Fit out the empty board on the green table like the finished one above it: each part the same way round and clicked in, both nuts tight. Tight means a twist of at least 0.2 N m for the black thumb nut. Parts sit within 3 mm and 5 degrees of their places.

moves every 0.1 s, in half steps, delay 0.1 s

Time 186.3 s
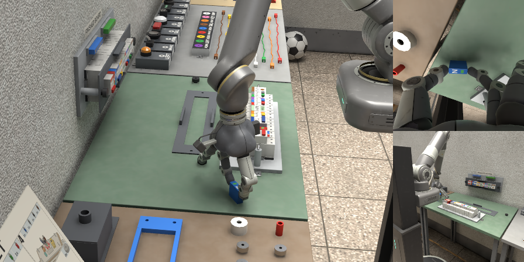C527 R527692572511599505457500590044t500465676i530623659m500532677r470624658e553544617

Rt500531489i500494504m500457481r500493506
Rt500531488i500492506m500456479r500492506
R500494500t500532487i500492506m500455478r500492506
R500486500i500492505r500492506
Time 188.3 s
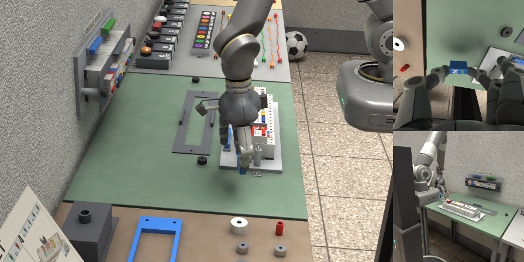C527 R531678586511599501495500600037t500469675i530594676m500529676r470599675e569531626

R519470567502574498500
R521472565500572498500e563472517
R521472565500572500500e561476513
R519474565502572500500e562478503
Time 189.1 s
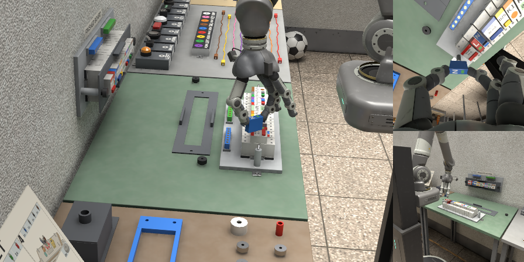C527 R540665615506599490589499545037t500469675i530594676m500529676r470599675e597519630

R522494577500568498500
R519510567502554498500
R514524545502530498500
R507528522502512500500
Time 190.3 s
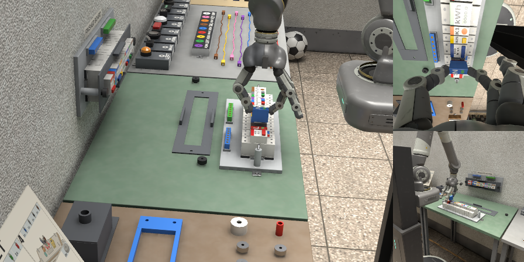C527 R546670634500599488600499491037t500469675i530594676m500529676r470599675e600519633

R500520500
R502522500
R500520500
R500512500
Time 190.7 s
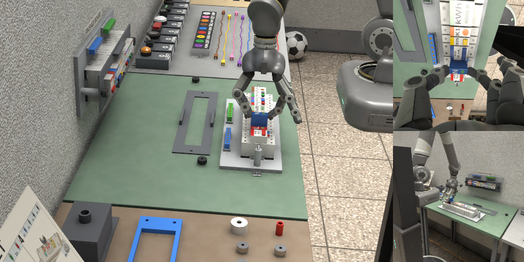C527 R546673634500599488600499491037t500469675i530594676m500529676r470599675e596520635

R500506500
hold
hold
hold
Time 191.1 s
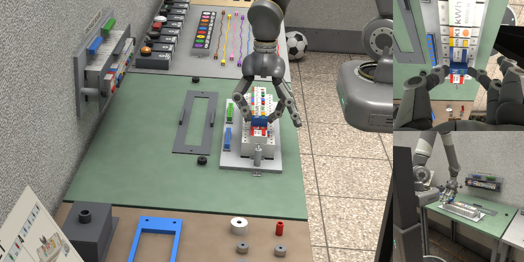C527 R546675634500599488600499491037t500469675i530594676m500529676r470599675e594521636

R500504502498500500500
R500508502
R500510500
R500510500
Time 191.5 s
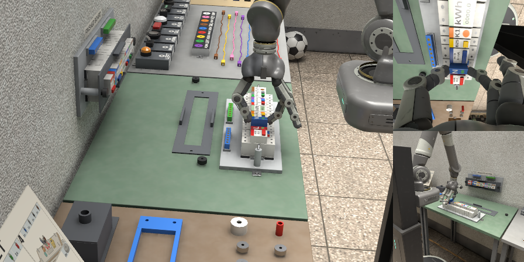C527 R546677634500599488600499491037t500469675i530594676m500529676r470599675e592521637

R500514500
R500520500
R500522500
R500524498
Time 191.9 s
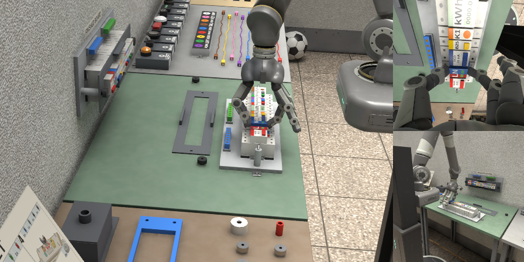C527 R546680634500599488600499491037t500469675i530594676m500529676r470599675e589522639

R500528498
R500534498
R502528498
hold
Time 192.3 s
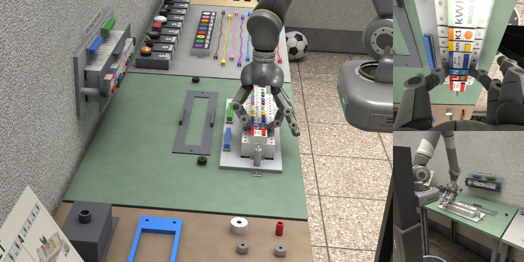C527 R545682634500599488600499491036t500470674i530594676m500530675r470599675e586524640

hold
R502510500e488504493
R500496500e501498482
R500496500e501498488
hold
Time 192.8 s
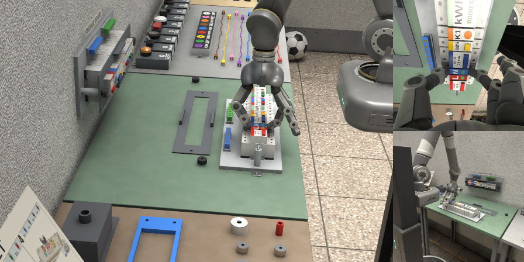C527 R545682634500599488600499491037t500470674i530594676m500530676r470599675e587523638

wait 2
Rt500524492m500464486
Rt500508498m500487497
R498498500t500499500m500501500
Rt500498500m500502500
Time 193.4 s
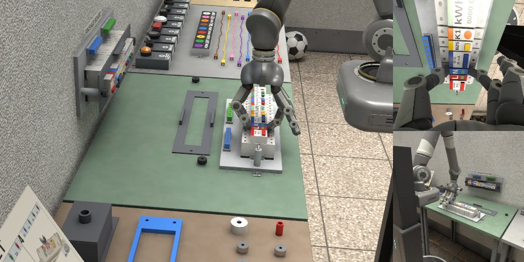C527 R545681634500599488600498491039t500468675i530594676m500531677r470599675e587523637

Rt500497500m500502500
Rt500497500m500501500
hold
hold
R500496500
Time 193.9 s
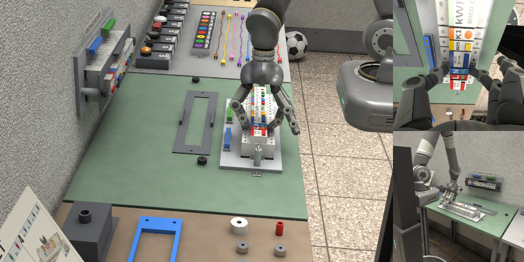C527 R545681634500599488600499491045t500465675i530594676m500534677r470599675e587523637

R500480500
R498462504500496500500t500496500i500504498m500503500r500503498
R485452519500478500500t500487501i500515492m500513501r500514491
R470452535502458498500t500478501i500517491m500522501r500519487
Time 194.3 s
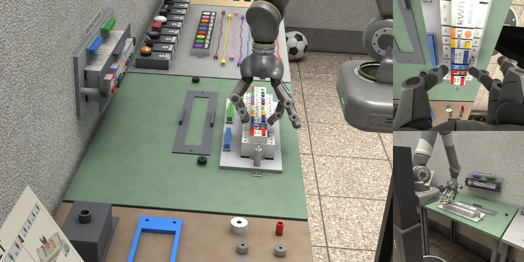C527 R545675635500599488600499495049t500463675i530596675m500535677r470601674e591521635

R462468540502442498500t500472501i500516490m500527501r500516489
R462488538502432500500t500476500i500514490m500522500r500512491
R466498534502426502500i500512491r500508494
R468500532502426502500i500509493r500505496
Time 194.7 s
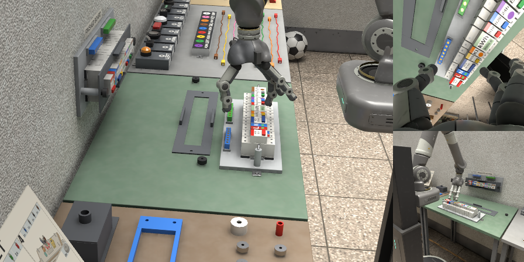C527 R536669644506599491588499547108t500434676i530619661m500565678r470622659e590522638

R470502531504426502500i500505496
R473504529504426502500m500501500r500501499
R473504529502426504500e485512525
R475506529500428504500i500501499e489512529
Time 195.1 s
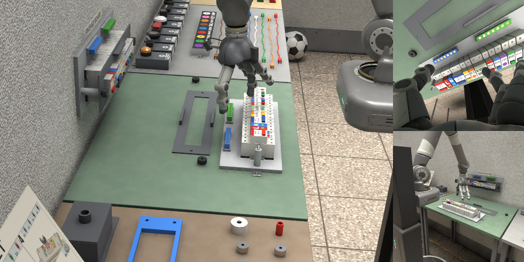C527 R530670650508600497554499584112t500431676i530624657m500567678r470624658e586524640

R475506529500428504500r500502498e489512525
R475506527500426504500e487510523
R475508527502426504500e489510525
R475510529500426504500
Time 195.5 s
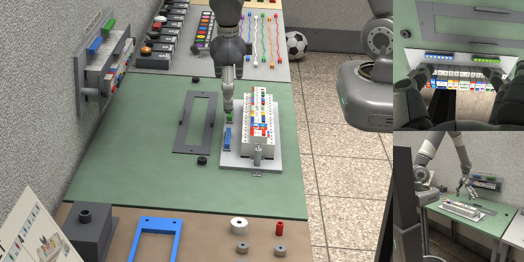C527 R524671656506600500499500600113t500431676i530625657m500567678r470623659e584526647

R475508529500428504500
R473508529500428504500
R472512531498426502500
R472514533498426502500
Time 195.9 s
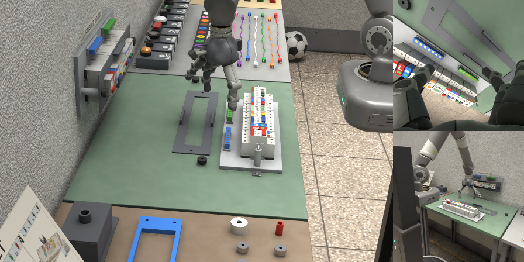C527 R517674664502600502438500579113t500431676i530625657m500567678r470623659e581530656

R470516537498428502500
R466520536498428502500e489534556
R460530542498428502500
R460540548498432502500
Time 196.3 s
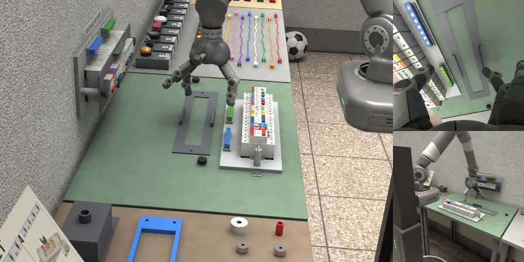C527 R510679672500600501406500533113t500431676i530625657m500567678r470623659e578538668

R466548538498452502500
R477550525498474500500
R487536511500490500500
R496520504
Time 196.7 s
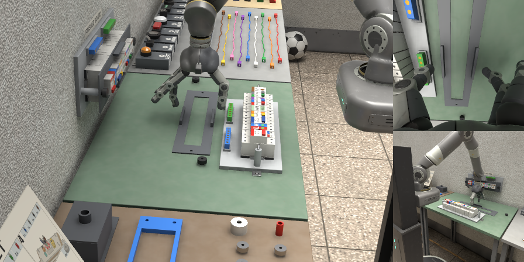C527 R504689678501600499400501508113t500431676i530625657m500567678r470623659e572548676

R500508500
hold
hold
hold
R502514500
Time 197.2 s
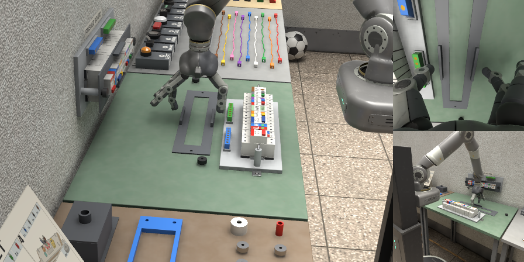C527 R504690679500600500400500509113t500431676i530625657m500567678r470623659e571548676

R502526500
R500528498
R500522498t500504500m500496500r500502498
R500514500i500499501m500495500r500501499
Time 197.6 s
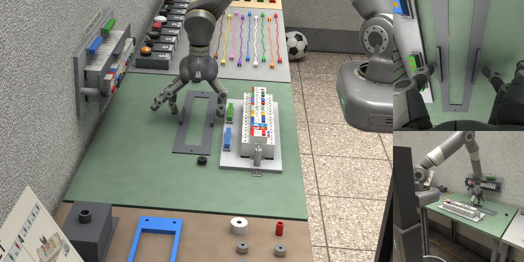C527 R504694678500600499400500509113t500431676i530625657m500567678r470623659e569551677

R500506502t500510501i500495505m500485501r500499501
Rt500500501i500500501m500498500r500502498
Rt500508500i500497502m500487500r500500499
Rt500515500i500496503m500478498r500497503
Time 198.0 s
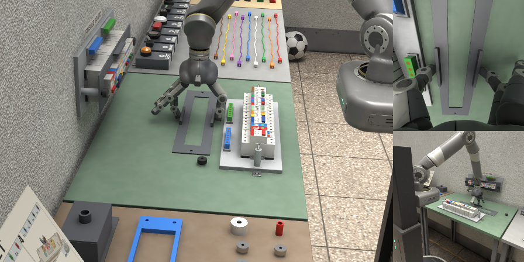C527 R504696679500600500400500509098t500436676i530623659m500558679r470622660e568552677

Rt500521499i500492506m500469496r500494505
Ri500494505r500493505
R500492500t500524498i500496503m500468495r500492506
R500482500i500498501r500493505
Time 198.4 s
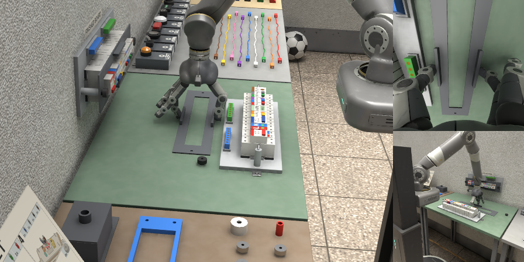C527 R504696678500600500400500509094t500438676i530611668m500555678r470614666e568551677

R500470500i500498501r500493504
R500466500i500497502r500496502
R500474500i500495503r500496502
R500484500r500494503
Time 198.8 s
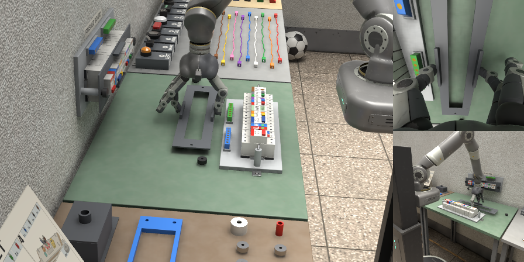C527 R504691679500600500400500509093t500439676i530609670m500556678r470606671e571548676

Rr500493504
R500498498i500497501r500494503
Ri500497501r500495502
Ri500497502
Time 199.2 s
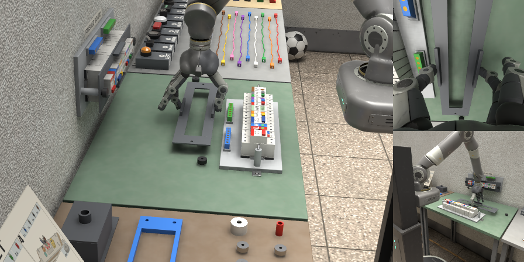C527 R504689678500600500400500509093t500439676i530603673m500556678r470600674e571547675

R500496500i500495502r500496501
R504484498
R512470495t500522499i500498501
R537456484i500497501e543462488
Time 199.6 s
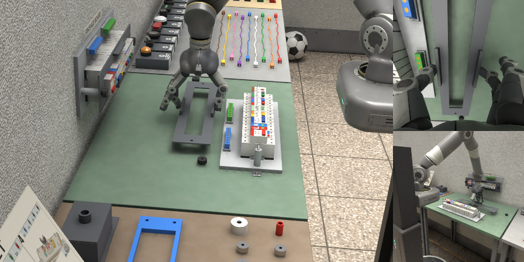C527 R505687678500600500400500509093t500440676i530597675m500557678r470594676e574545674

R564448471e559446477
R584450462e566438459
R594458455
R597464451
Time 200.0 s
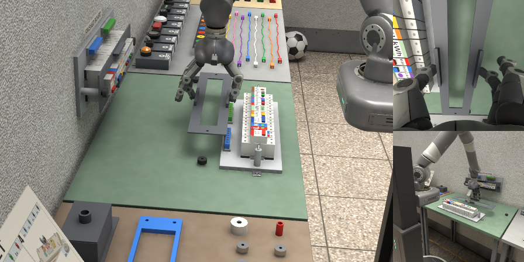C527 R520676671499600500400499509094t500439676i530594676m500556678r470594676e588532666

R598468453498500498500
R596480455
R586494460
R557508473
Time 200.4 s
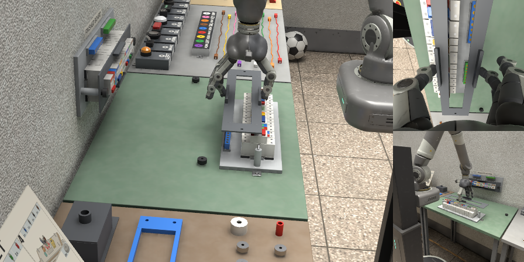C527 R539671662499600500400499509094t500439676i530594676m500556678r470594676e599523654

R529518487
R510518496
R502512498
hold
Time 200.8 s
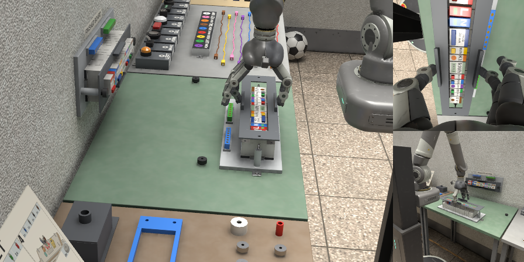C527 R547674658500600499400500509094t500439676i530594676m500556678r470594676e601522651

hold
hold
R500506502
R502510500
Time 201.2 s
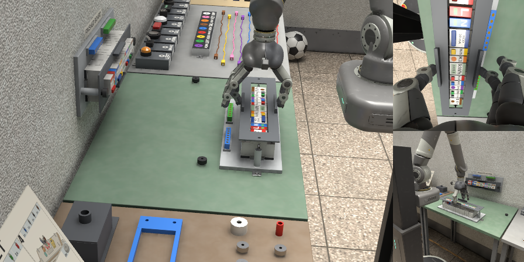C527 R547674658500600499400500509094t500439676i530594676m500556678r470594676e601522652

R502512500
R500510500502500500500
R500510500
R500510500
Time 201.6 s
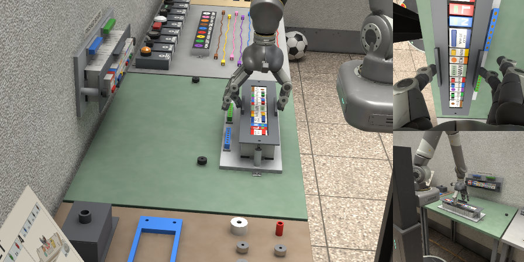C527 R547677658500600500400500509094t500439676i530594676m500556678r470594676e598523654

R500512500
R500512500
R500514500
R500514500
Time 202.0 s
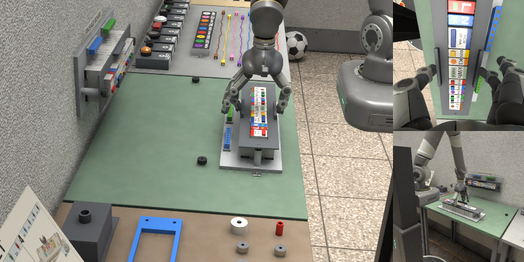C527 R547680658500600500400500509094t500439676i530594676m500556678r470594676e596525655

R500510500
R500508500e495506512
Re498506510
hold
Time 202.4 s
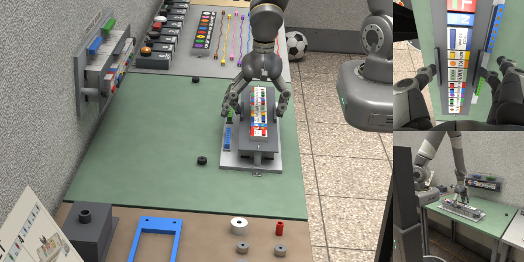C527 R547682658500600500400500509093t500439676i530594676m500556678r470594676e594526658

hold
Rt500511500m500483499
R500502500t500501500m500500501
Rt500498500m500501500
R500500500t500497500m500502500
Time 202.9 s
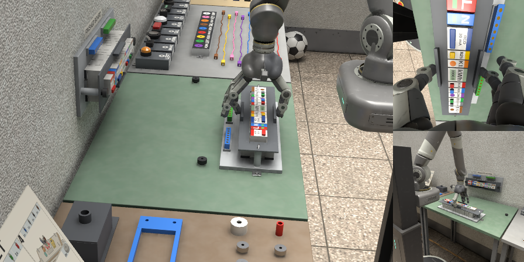C527 R547682658500600500400500509096t500438676i530594676m500558678r470594676e594526658

R500498500t500496501m500503500
R500496500t500493501i500509496m500508500r500509496
Rt500491500i500517491m500510500r500519490
Rt500494500i500517490m500507500
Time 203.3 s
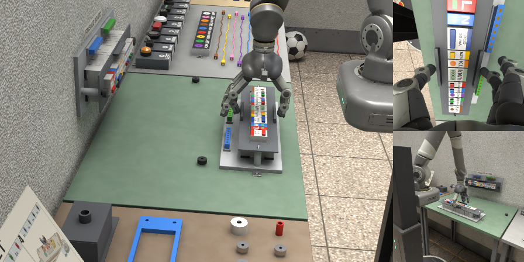C527 R547682658500600500400500509111t500431677i530602673m500565678r470603672e595526657

Rt500498499i500516489r500516489
Rt500501499i500514490r500513490
Ri500510492r500510492
Ri500507495r500506495
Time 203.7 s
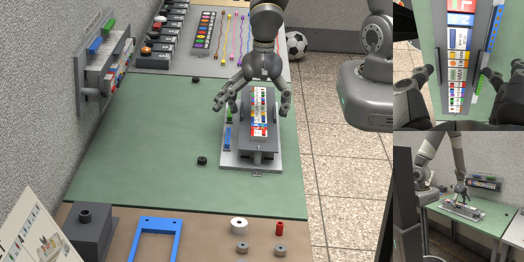C527 R547682658500600500400500509116t500429676i530620661m500568678r470619661e595526657

Rr500504497
R500494500
R500482500t500499500i500501499
R498466504t500507500m500493500
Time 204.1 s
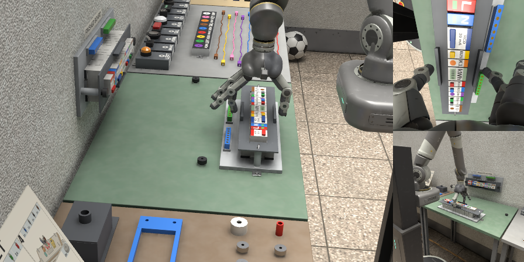C527 R547681658500600500400500509115t500430676i530624657m500568678r470625657e595526657

R493452514t500512500m500488500
R486450533500498500500m500488500
R473462559500494500500t500508500m500488500
R462476576498490500500m500488500
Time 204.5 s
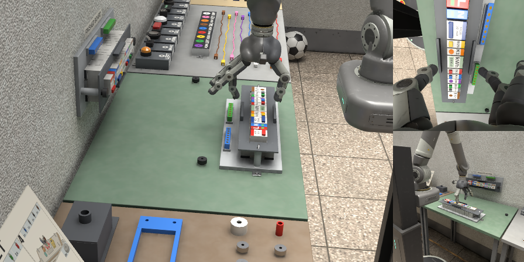C527 R545671664500600501400500507093t500440676i530625657m500557678r470625657e602522652

R460490584498488500500t500505500m500488500
R460500586500486500500t500507500m500488500
R460506584502484500500t500508500m500488500
R460510584502484500500t500511500m500488500e485538563
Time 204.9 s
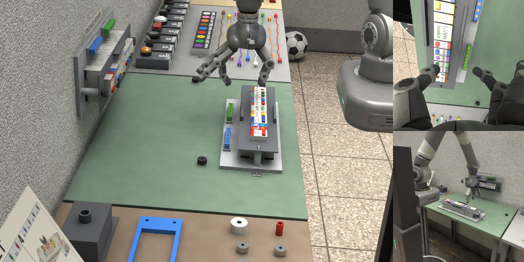C527 R536669682500600499400500497073t500446676i530625657m500542678r470625657e601526663

R460512584502484500500t500512500m500495500
R462512586502484500500t500512500m500495500
R460510586502484500500t500512500m500496500
R460510584500484502500t500501500
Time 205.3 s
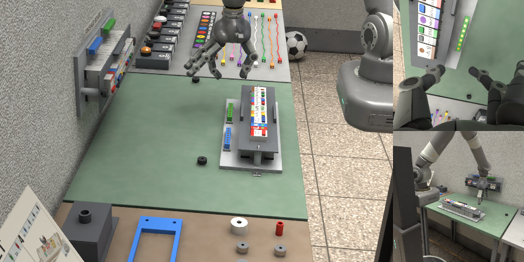C527 R527671701501600500401501484052t500458676i530625657m500533678r470625657e597535677

R460512584500482502500t500506499i500496503m500487497r500496503
R460512584502482500500t500505500i500500501m500499500r500500501
R460512582502484500500t500509499i500498502m500491498r500498502
R460514582502486502500t500504500i500502498m500505501r500502498e480556545
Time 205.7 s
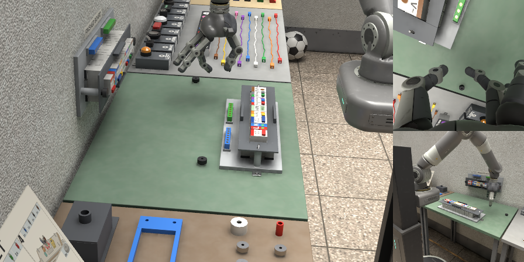C527 R517674723501600499405500470037t500466676i530623658m500526677r470623658e591549690

R460516584502486502500m500505501
R462520584502486500500
R460526580502488500500
R464534572502492502500
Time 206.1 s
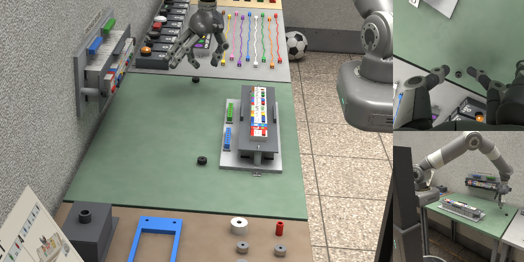C527 R509678739501600499408500461039t500467676i530624657m500530678r470624657e586560697

R473544561502494502500
R480544545
R487538523502498500500
R494528510
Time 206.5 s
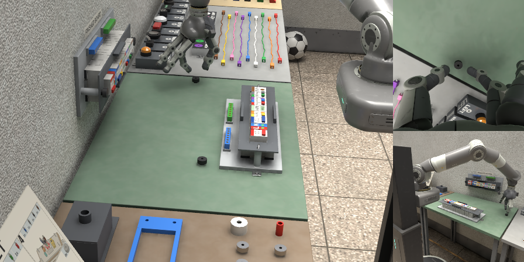C527 R503687751500600499410500457040t500467676i530624657m500531678r470624657e578575702

R498516502
R498508500
hold
hold
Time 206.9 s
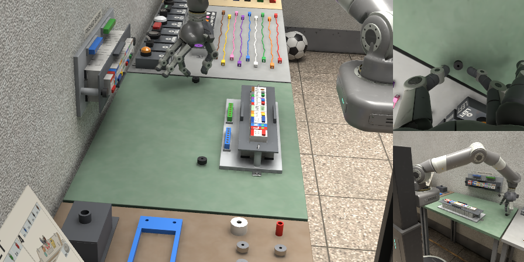C527 R503691752500600500410500457040t500467676i530624657m500531678r470624657e577579703

hold
R502512500500504502500
R500526498500506502500
R500528498500504500500
R500520500t500504500m500496500
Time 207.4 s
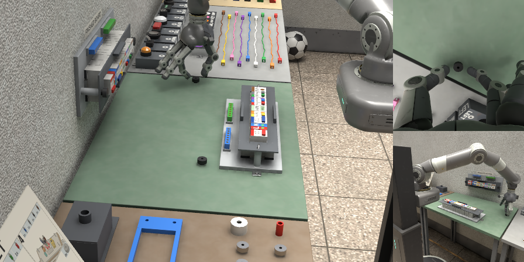C527 R503695752500600500409499459040t500467676i530624657m500531678r470624657e576581704

R500512500m500495500
R502506500t500504500
Rt500506498i500498502m500490497r500498502
R500500500t500502500i500501500m500499500r500501500
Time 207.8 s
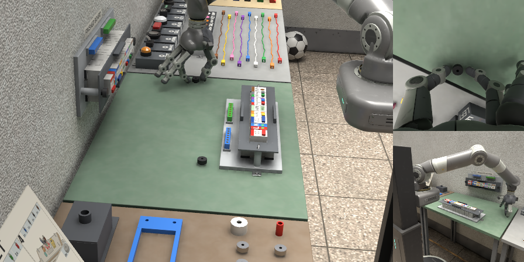C527 R503697752500600500409500459032t500471676i530624657m500527678r470624657e576582704

Rt500507498i500498502m500489497r500498502
Rt500513496i500493506m500481493r500493506
Rt500502501i500500499m500498501r500500499
Rt500504499i500501500m500493498r500501500
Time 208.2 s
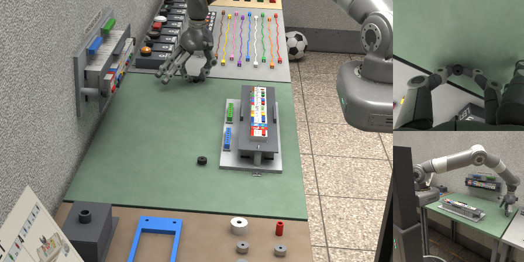C527 R503697752500600500409500459019t500476674i530622659m500518676r470622659e576582704

Rt500515495i500496503m500478491r500497503
Rt500525489i500493506m500463480r500493506
Ri500492506r500492506
R500494500t500526489i500492506m500463480r500492506
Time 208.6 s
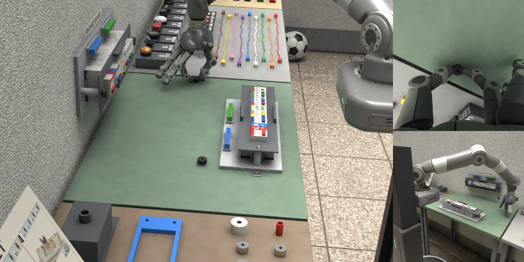C527 R503697752500600500409500459018t500477675i530618662m500518676r470619662e576582704

R500486500i500492505r500492505
R500476500t500525489i500492505r500492505
R502468500i500492505m500462480r500492505e512484499
R500470500i500492505r500492505
